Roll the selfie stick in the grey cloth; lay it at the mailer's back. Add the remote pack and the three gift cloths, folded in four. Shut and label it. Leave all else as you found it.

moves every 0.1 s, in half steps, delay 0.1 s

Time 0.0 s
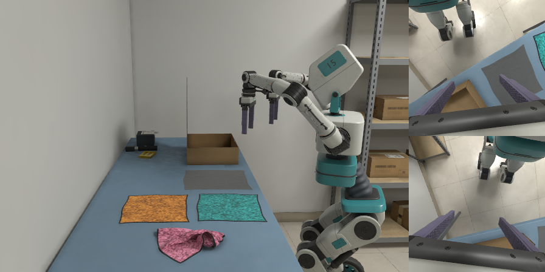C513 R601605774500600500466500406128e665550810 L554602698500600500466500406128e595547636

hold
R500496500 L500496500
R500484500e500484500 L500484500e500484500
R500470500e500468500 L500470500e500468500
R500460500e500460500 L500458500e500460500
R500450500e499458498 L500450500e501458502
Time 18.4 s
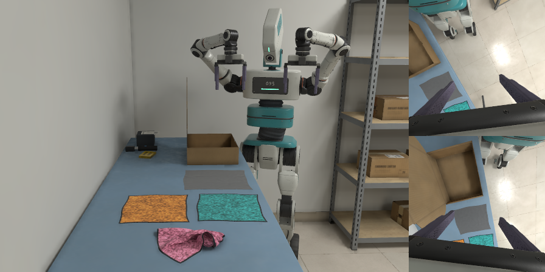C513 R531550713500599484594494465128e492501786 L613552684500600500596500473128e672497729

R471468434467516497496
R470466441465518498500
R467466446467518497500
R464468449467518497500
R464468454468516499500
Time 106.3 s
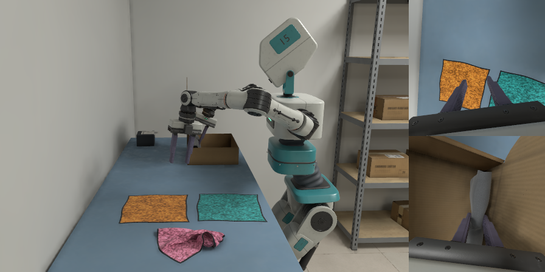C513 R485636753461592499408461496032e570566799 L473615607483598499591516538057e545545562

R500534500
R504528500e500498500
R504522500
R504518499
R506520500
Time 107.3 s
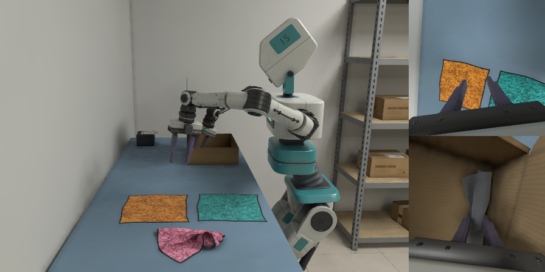C513 R486648753461592498408461496032e570568798 L473615607483598499591516538057e545545562

hold
R500500500
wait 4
R502488499
R504478500499500498500
R509464501500500496500
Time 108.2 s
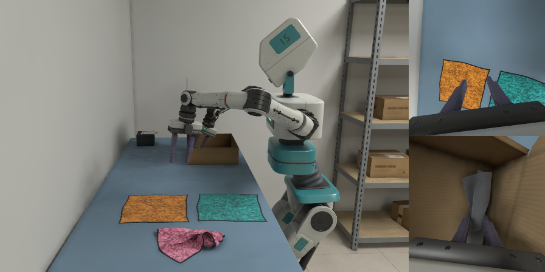C513 R486646753462592498408462496032e570567799 L473615607483598499591516538057e545545562

R513454501500500494500
R517450500501500491500
R522446501500500489500
R530444502500500487500
R537442503501500485500
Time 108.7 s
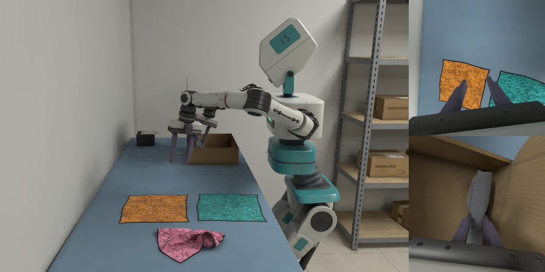C513 R492632753470595498405470496032e572564799 L473615607483598499591516538057e545545562

R544440503501500485500
R548440504500500483500
R551444507502502482500
R553448506502500482500e508478497
R557452505501500478500
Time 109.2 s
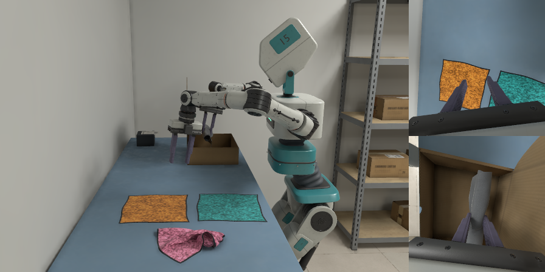C513 R506616754485599499401485496032e575560799 L473615607483598499591516538057e545545562

R559454504501500478500
R550466503502500482500
R537478503501502487500
R520488501501512491500
R504496500499524496500
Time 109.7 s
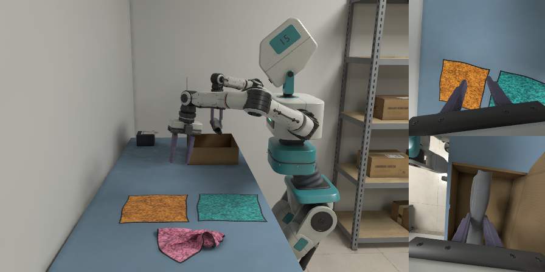C513 R517608755500600500400500500032e576557799 L474615607483598499591516538057e545545562

R500500500500542500500
R500500500500558500500
R500500500500570500500
R498500501500578500500e502492499
R498500501501582502500
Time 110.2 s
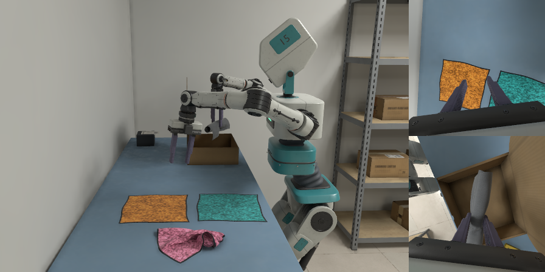C513 R517608755500600500416500554032e576557799 L473615607483598499591516538057e545545562

R500498500501584502500
R500498500500586500500
R500498500500586500500e501492497
R500500500500586500500
R500500500500586500500
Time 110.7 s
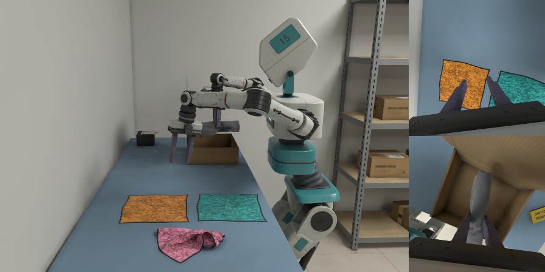C513 R517608755500600500483500598032e577556799 L474615607483598499591516538057e545545562

R500500500500586500500
R500498500500586500500e504490499
R502498499500586500500
R500498500500586500500
R500500500500586500500
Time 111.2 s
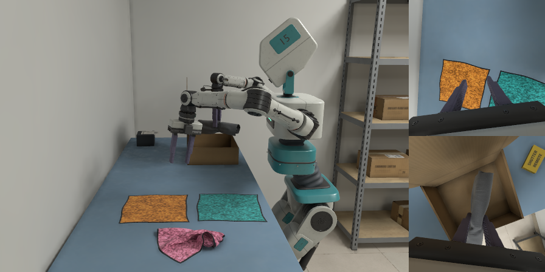C513 R517608755500600500561500579032e577554799 L474615607482598499591516538057e545545562

R500500500500586500500
R500500500500580500500e501492497
R500498500500572500500
R500498500500562500500
R500500500500548500500
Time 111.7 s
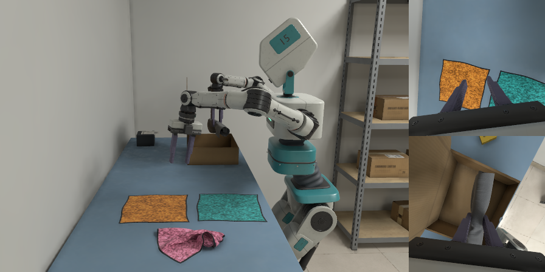C513 R517608755500600500598500519032e578554799 L474615607483598499591516538057e545545562

R500500500500530500500
R500498500500516500500
hold
hold
hold
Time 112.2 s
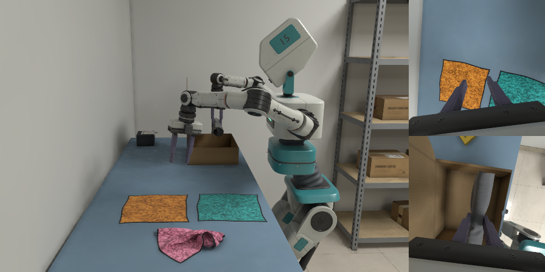C513 R517608755500600500600500504032e578554799 L473615607483598499591516538057e545545562

hold
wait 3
R500514500
R499530503501500502500
R498546505
R496556506500500504500
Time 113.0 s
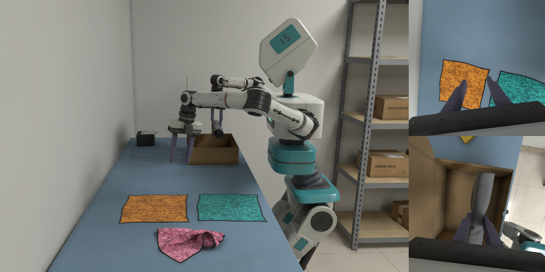C513 R517613756499600500600501504032e578556799 L473615607483598499591516538057e545545562

R493560505
R491558503500500504500
R487554500500500506500
R485552501499500509500
R481548501499500509500
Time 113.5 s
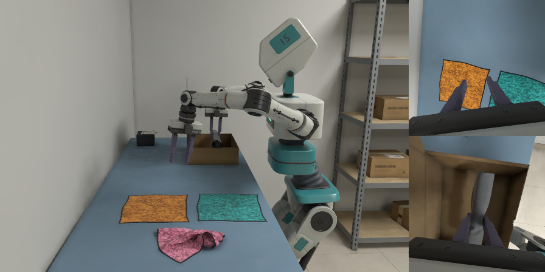C513 R514629757495600500600505504032e579562801 L473615607483598499591516538057e545545562

R478540499500500511500
R476530498500500511500
R474522499500500511500
R472518500499500509500
R470516498499500509500
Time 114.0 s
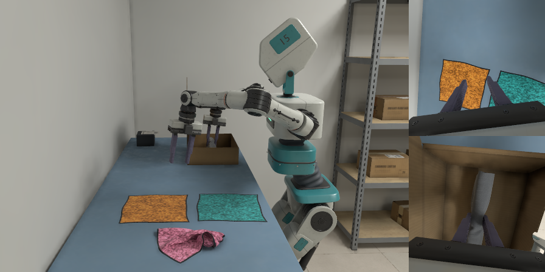C513 R508639757485599499599515504032e578564801 L474615607483598499591516538057e545545562

R468514499500500511500e494512500
R468512499500502511500
R470512498500502511500
R470512498500500511500
R470512498500500511500
